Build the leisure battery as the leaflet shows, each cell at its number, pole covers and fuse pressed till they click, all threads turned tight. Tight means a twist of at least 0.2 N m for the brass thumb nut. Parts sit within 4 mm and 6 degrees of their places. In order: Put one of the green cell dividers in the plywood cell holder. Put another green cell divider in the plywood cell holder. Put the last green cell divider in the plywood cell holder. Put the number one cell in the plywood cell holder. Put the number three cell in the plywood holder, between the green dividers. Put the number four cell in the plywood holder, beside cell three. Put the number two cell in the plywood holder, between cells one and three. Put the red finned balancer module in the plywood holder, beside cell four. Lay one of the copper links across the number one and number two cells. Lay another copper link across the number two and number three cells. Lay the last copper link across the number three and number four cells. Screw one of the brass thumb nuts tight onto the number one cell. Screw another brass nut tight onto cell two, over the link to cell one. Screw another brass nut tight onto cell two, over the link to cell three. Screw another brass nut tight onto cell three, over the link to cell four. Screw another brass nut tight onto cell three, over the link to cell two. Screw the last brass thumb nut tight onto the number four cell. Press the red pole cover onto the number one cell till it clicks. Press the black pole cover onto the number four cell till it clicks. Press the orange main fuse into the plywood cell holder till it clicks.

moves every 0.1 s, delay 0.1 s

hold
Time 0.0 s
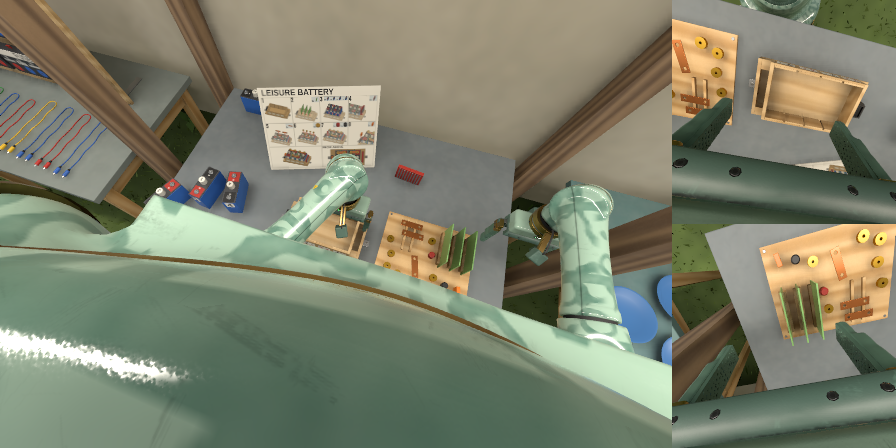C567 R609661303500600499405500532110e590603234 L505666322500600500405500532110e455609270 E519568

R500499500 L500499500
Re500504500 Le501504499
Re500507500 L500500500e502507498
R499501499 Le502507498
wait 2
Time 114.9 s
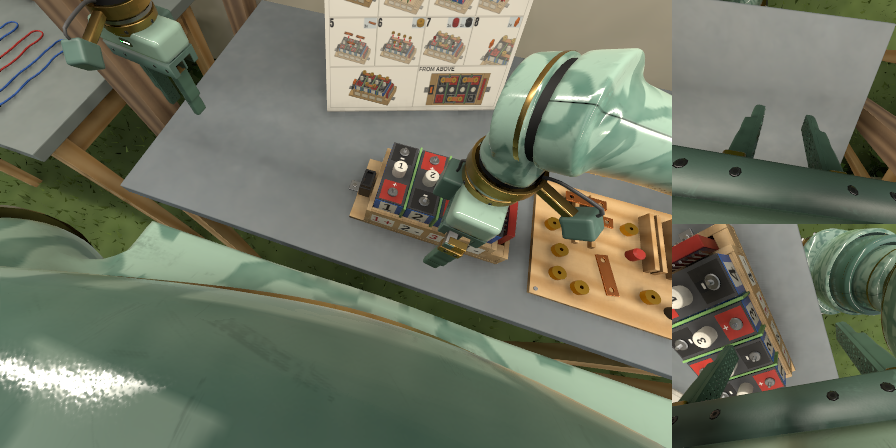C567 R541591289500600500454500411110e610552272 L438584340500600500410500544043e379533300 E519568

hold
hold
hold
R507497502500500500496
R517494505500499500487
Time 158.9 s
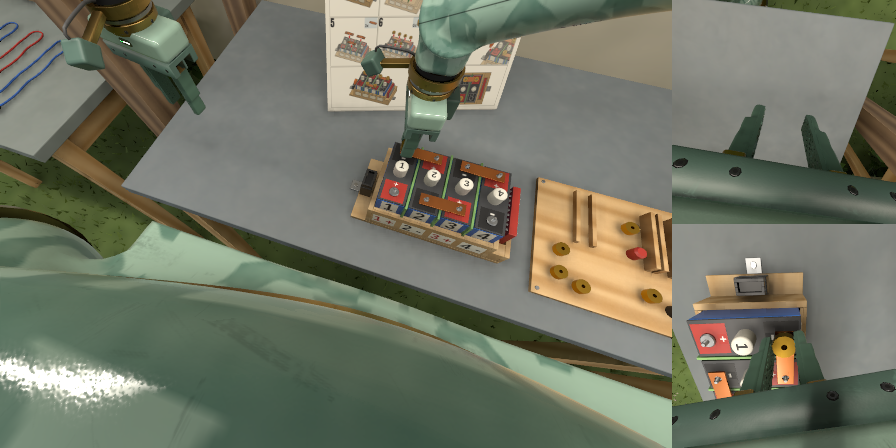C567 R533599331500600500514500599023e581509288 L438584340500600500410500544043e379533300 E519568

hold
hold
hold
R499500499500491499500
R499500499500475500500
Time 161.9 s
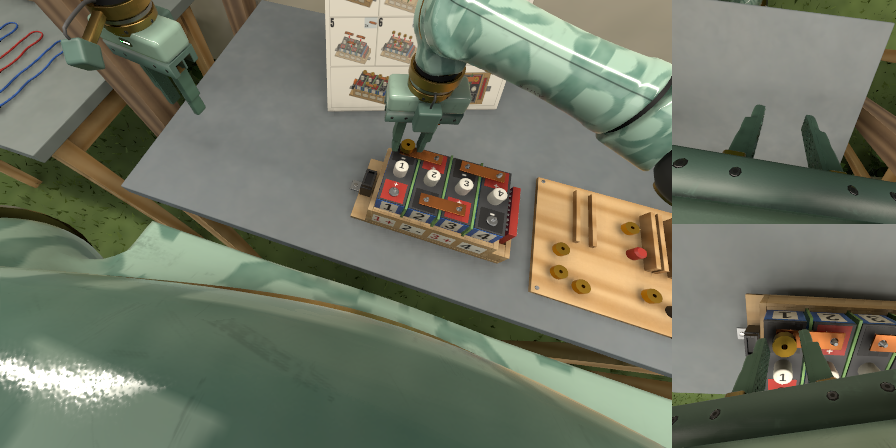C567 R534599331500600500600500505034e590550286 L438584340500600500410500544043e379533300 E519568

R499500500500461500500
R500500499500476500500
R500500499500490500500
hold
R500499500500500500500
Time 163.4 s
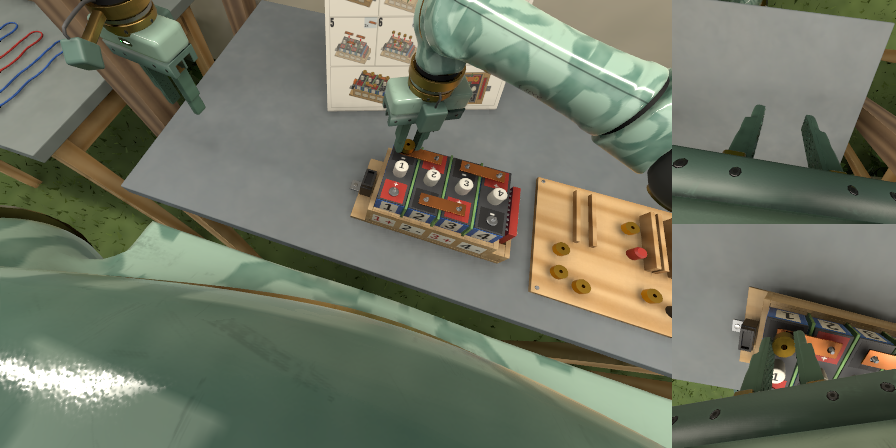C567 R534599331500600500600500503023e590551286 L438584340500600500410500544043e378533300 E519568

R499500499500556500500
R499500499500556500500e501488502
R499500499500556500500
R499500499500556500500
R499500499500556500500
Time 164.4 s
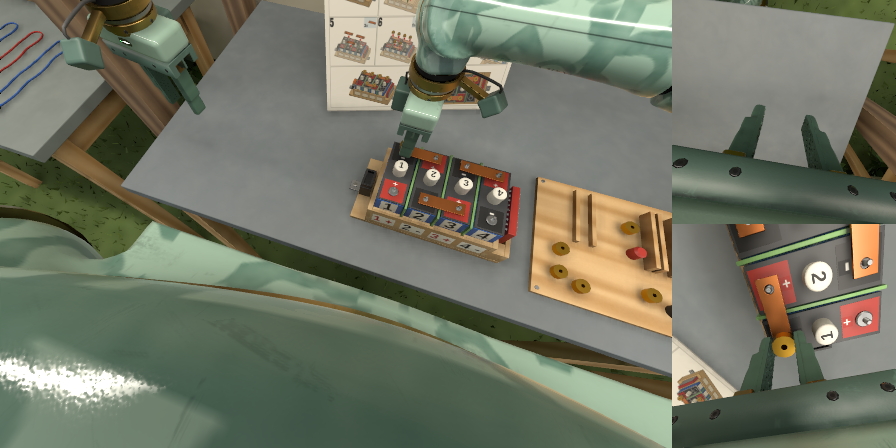C567 R534599331500600500455500411023e591535288 L438584340500600500410500544043e378533301 E519568

R499500500500555500500
R499500500500556500500
R499500501500556500500
R499500501500556499500
R499500501500556499500
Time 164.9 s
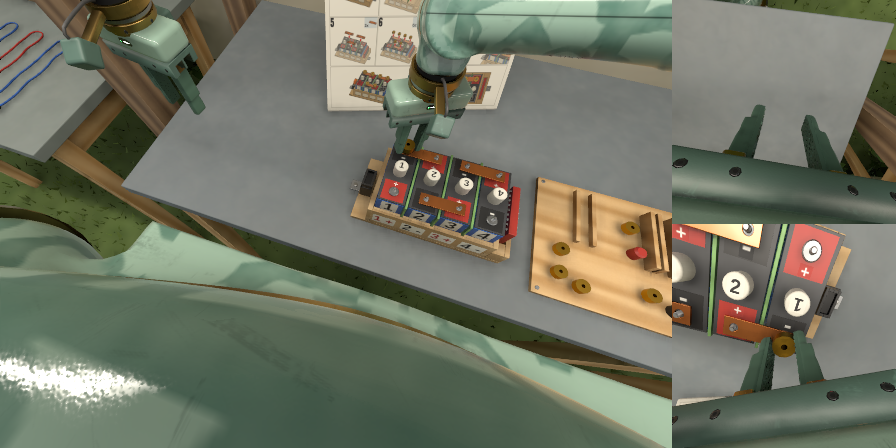C567 R534599331500600500400500493023e590526289 L438584340500600500410500544043e378533301 E519568

R499500501500556500500
R500500501500556500500
R500500501500556499500
R500500500500556499500
R500500500500556499500
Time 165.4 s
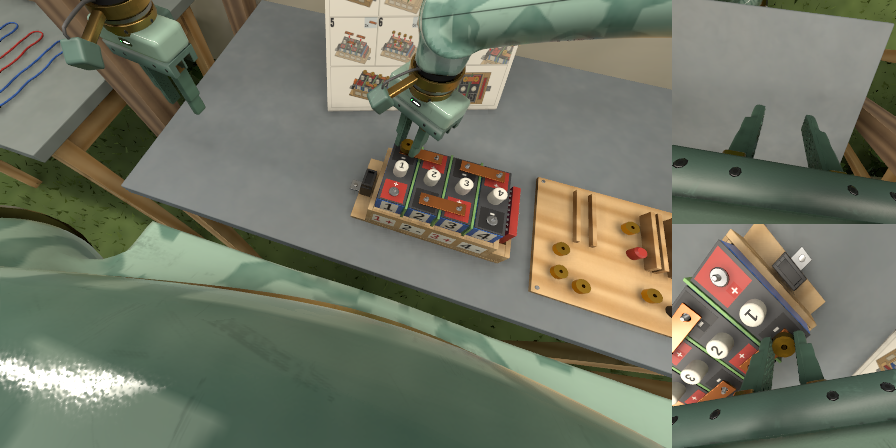C567 R533599331500600500443500582023e586517289 L438584340500600500410500544043e379533301 E519568

R500500500500549499500
R500500500500538499500
R500500500500524499500
R501500500500511499500
hold
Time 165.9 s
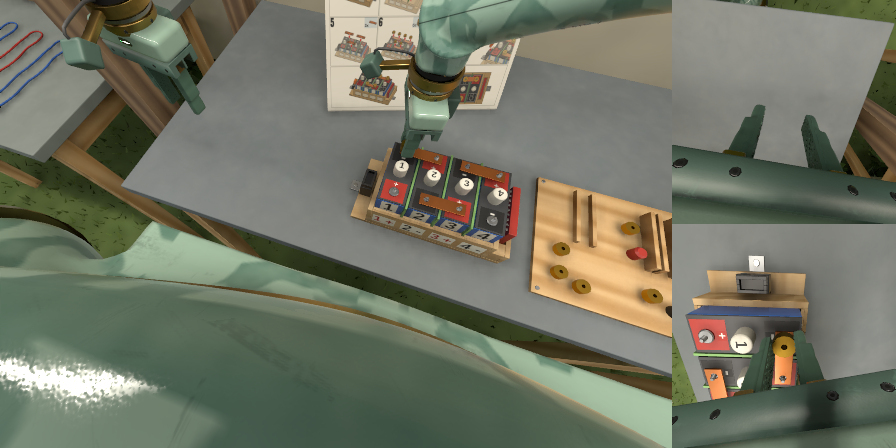C567 R533599331500600500509500600023e581510288 L438584340500600500410500544043e379533300 E519568

hold
R501500500500499500511
hold
hold
hold
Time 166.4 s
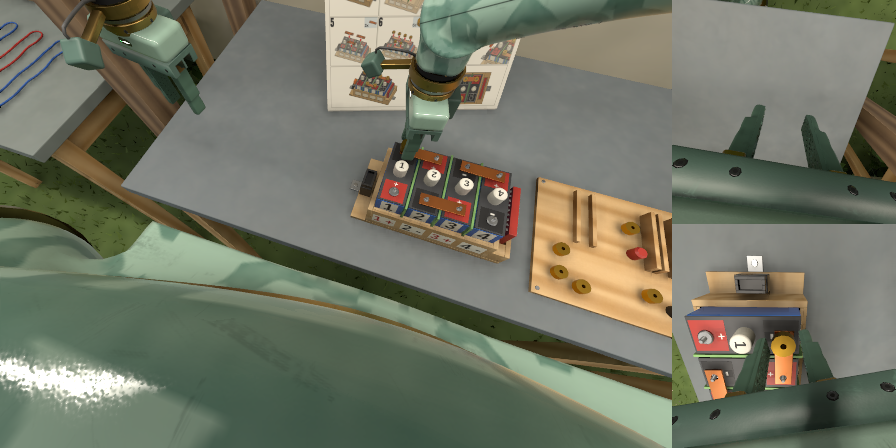C567 R534599331500600500510500600034e581510288 L438584340500600500410500544043e378533300 E519568

R499499499500498499500
R499499499500484500500
R500500499500468500500
R500500500500455500500
R500500500500447500500
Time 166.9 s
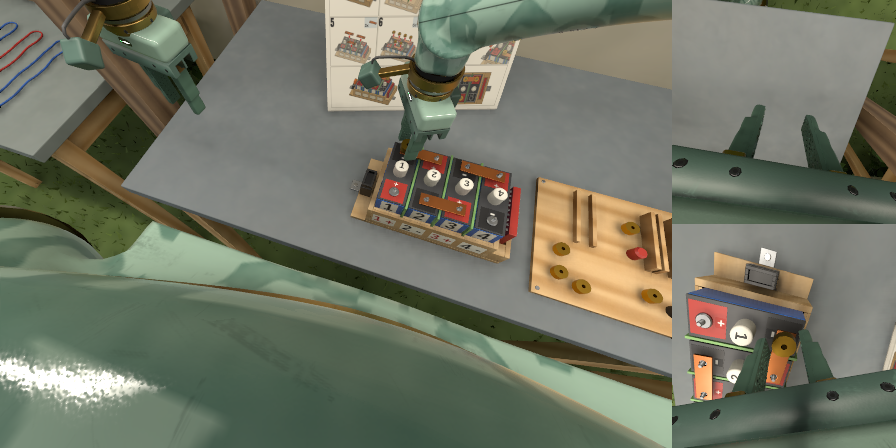C567 R533599331500600500478500597034e582512288 L438584340500600500410500544043e379533300 E519568

R500500500500444501500
R500500499500443501500
R500499499500443500500
R500499500500443500500
R500500500500443500500
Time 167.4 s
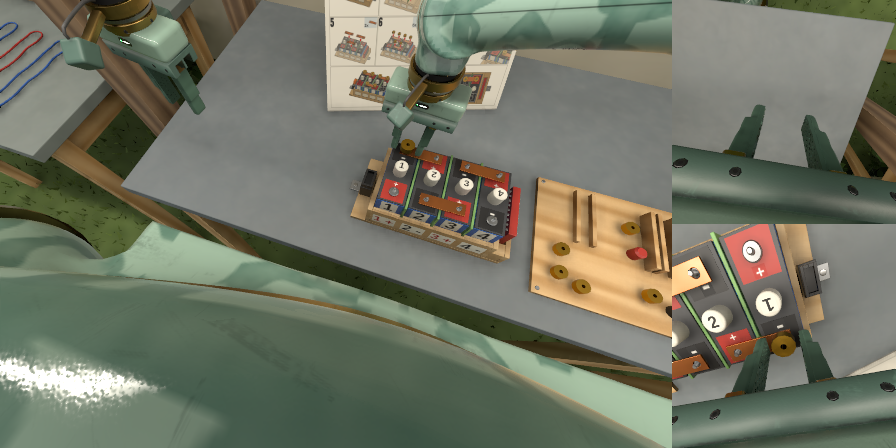C567 R533599331500600500405500530034e588522289 L438584340500600500410500544043e378533300 E519568

R500500499500444500500
R500500499500444500500
R500500499500444500500
R500500500500444500500
R500499500500443500500
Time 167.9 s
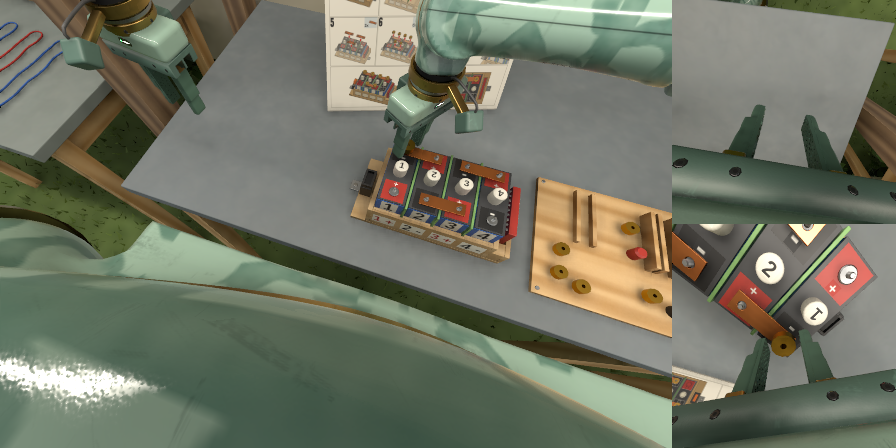C567 R534599331500600500426500432034e591531288 L438584340500600500410500544043e379533300 E519568

R500499500500443500500
R500500500500444500500
R500500499500443500500
R500500499500443500500
R500500500500443500500
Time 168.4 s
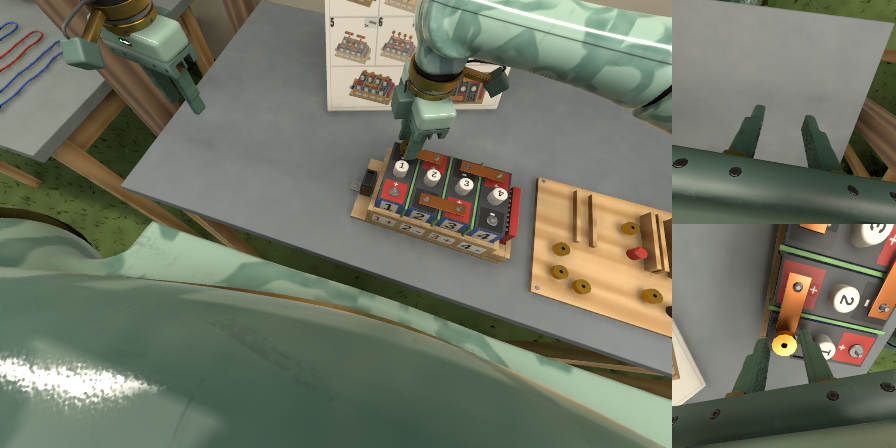C567 R534599331500600500522500403034e591539288 L438584340500600500410500544043e379533300 E519568

R500499500501444500500
R500499500501444500500
R500500499500445500500
R500500499500454500500
R500499500500467500466
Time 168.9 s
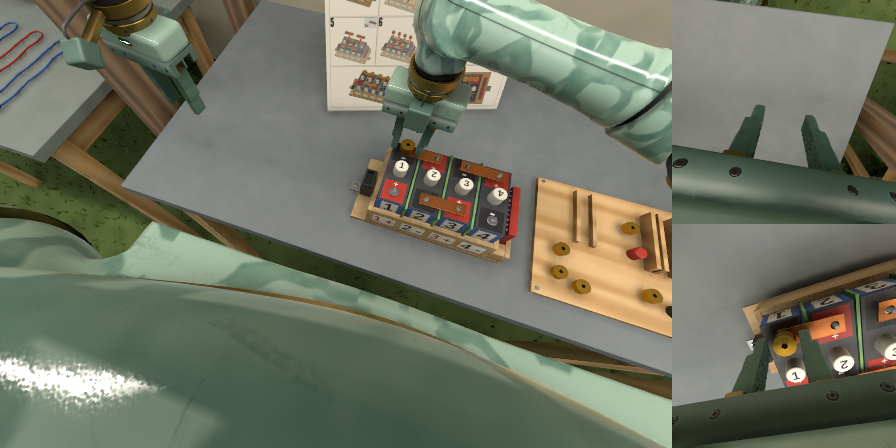C567 R534599331500600500595500468034e591547287 L438584340500600500410500544043e379533300 E519568

R500500500500483500500
hold
R500500499
hold
R499499499500500500500
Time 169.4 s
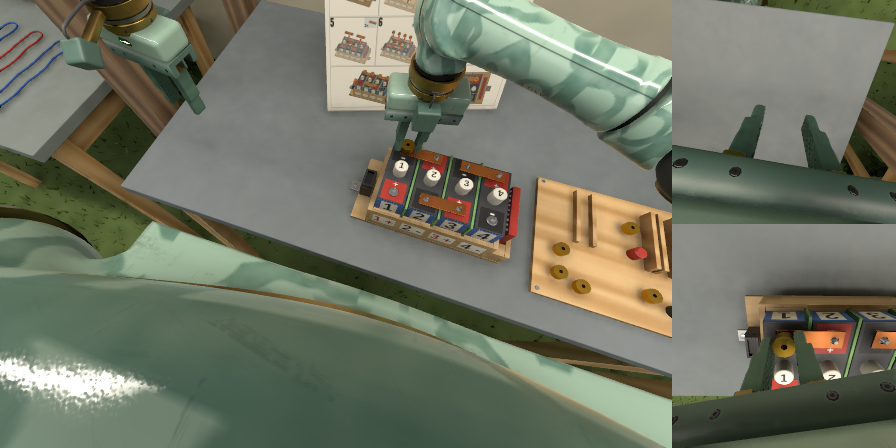C567 R534599331500600500599500490023e590549286 L438584340500600500410500544043e378533300 E519568

R499499499500503500500
R499499499500516500500
R499499499500532500500
R499499499500546500500
R499499499500553500500
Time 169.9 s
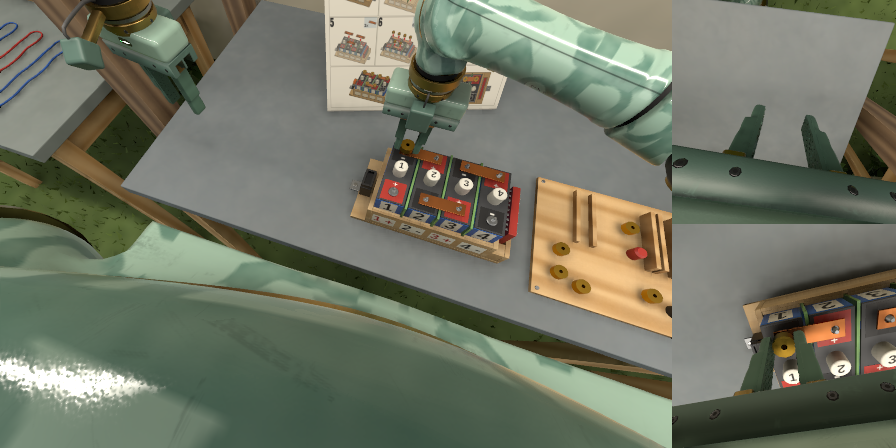C567 R534599331500600500591500459023e591547287 L438584340500600500410500544043e378533300 E519568

R499499499500556500500e500487502
R499499499500557500500
R498499499500558500500
R498500500500558500500
R498500500500557500500
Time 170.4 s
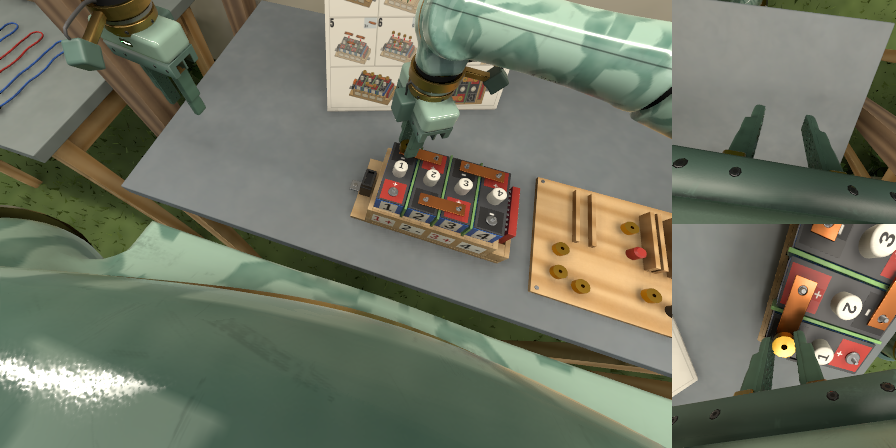C567 R534599331500600500511500401023e591540288 L438584340500600500410500544043e378533300 E519568

R498500500500557500500
R498500500500557500500
R498500500500557500500
R498500501500557500500
R499500501500557500500
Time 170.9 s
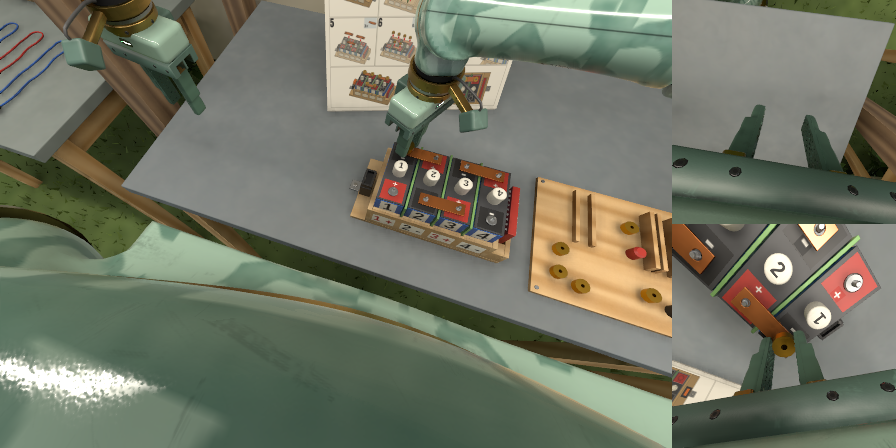C567 R534599331500600500419500441023e590531288 L438584340500600500410500544043e378533301 E519568

R499500501500557500500
R499500501500557500500
R499500501500557500500
R499500501500557500500
R499500501500558499500
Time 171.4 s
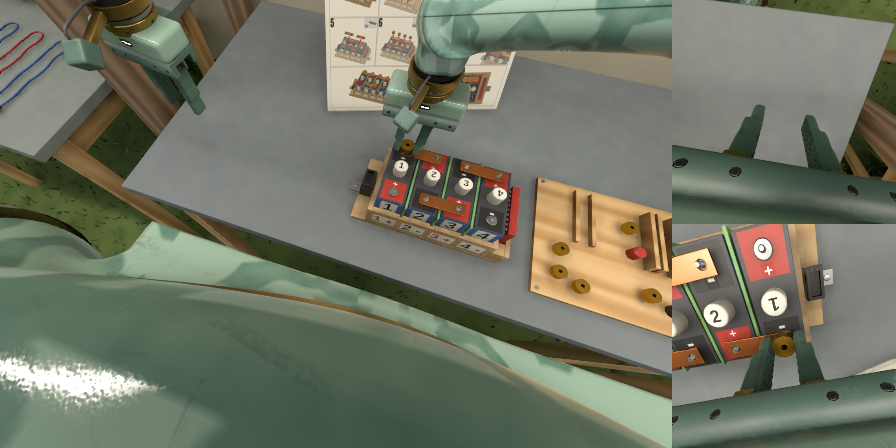C567 R533599331500600500409500541023e588522289 L438584340500600500410500544043e379533301 E519568

R500500501500557499500
R500500501500557499500
R500500501500555499500
R500500500500546499500
R500500500500533499500
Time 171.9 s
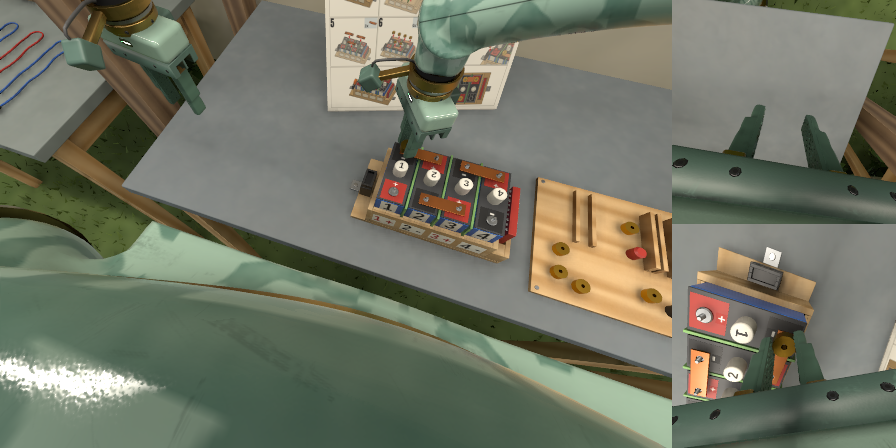C567 R533599331500600500487500599023e583513289 L438584340500600500410500544043e379533301 E519568

R500500500500518500500
hold
hold
R500500500500500500511
hold
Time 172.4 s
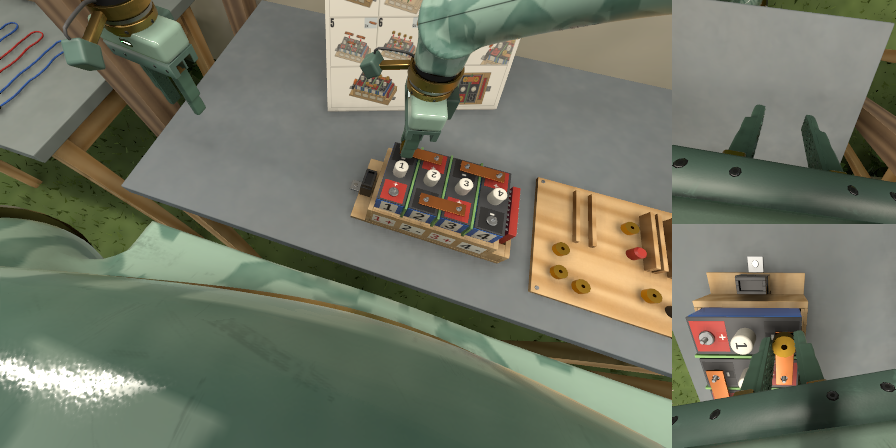C567 R533599331500600500510500599023e581510289 L438584340500600500410500544043e379533300 E519568

hold
hold
R500499499500497500500
R500499499500483500500
R500500500500467500500
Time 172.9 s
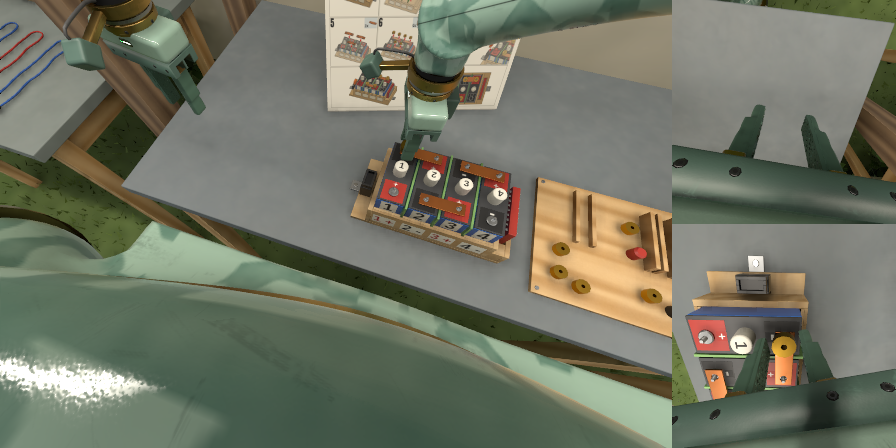C567 R533599331500600500506500600034e581510289 L438584340500600500410500544043e379533300 E519568

R501500500500455500500
R501499500500448500500
R500500499500444500500
R500500499500443501500
R500500499500443501500
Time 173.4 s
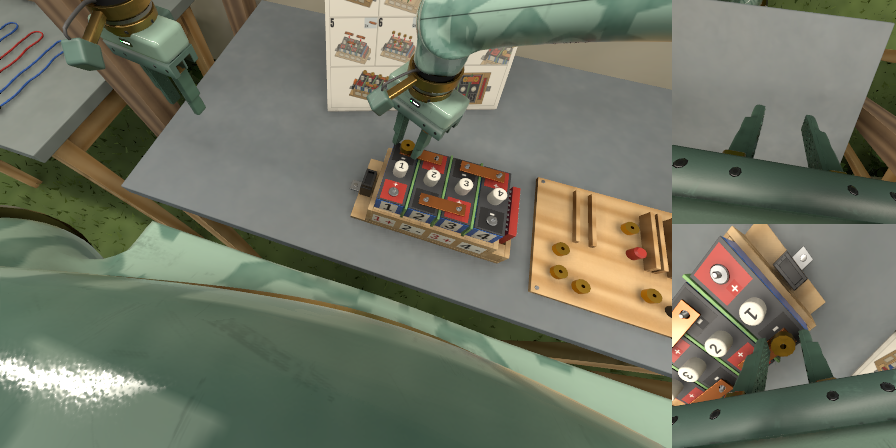C567 R533599331500600500425500566034e586518289 L438584340500600500410500544043e379533300 E519568

R500500500500444500500
R499500500500444500500
R499500500500444500500
R500500499500443500500
R501499499500443500500
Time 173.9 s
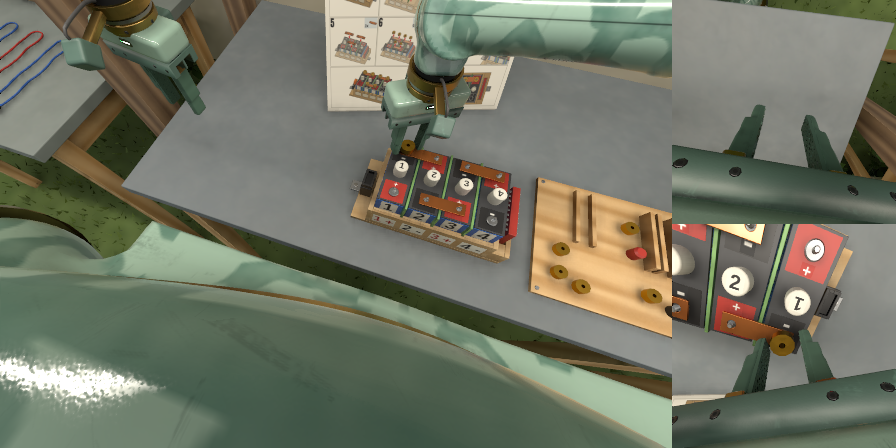C567 R533599331500600500405500468034e590528289 L438584340500600500410500544043e379533300 E519568

R501499500500443500500
R500500500500444500500
R500501499500443500500
R500500499500443500500
R500499500500444500500
